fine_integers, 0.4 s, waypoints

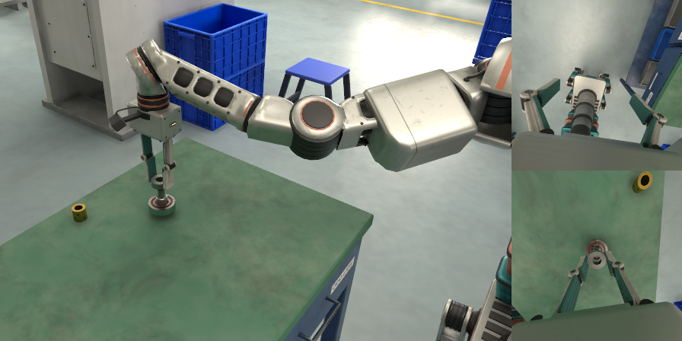R 401 -857 99, 0 0 -100, 0 -100 0, 39. L 419 -15 303, 0 0 -100, 0 -100 0, 144. Camera 1029 -204 718, -70 -45 -56, -56 83 5
40052,-85737,9907,-31415,10,-12,3891,41868,-1490,30264,31403,33,-13,14400

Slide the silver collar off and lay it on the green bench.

32092,-72363,8720,-31417,4,0,28,41870,-1496,30255,31400,32,-13,14400
